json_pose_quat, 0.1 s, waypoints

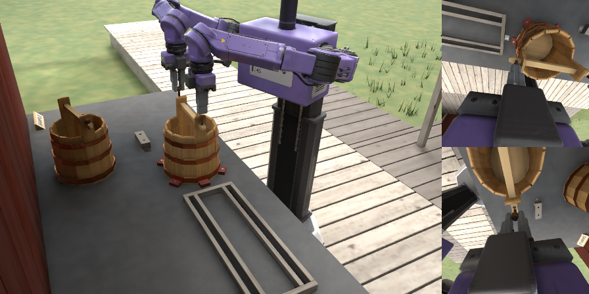R 469 -139 1075, 0 0 -100, 93 -36 0, 14. L 542 52 1079, 0 0 -100, -36 -93 0, 0. Base. Camera 1280 807 1595, -63 -58 -52, -68 73 1
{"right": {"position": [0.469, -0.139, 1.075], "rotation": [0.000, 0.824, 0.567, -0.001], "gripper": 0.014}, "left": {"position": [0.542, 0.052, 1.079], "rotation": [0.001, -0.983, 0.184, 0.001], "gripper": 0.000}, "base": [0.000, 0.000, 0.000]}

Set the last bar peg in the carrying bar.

{"right": {"position": [0.468, -0.139, 1.061], "rotation": [0.000, 0.824, 0.566, 0.001], "gripper": 0.000}, "left": {"rotation": [0.001, -0.984, 0.180, 0.001]}}
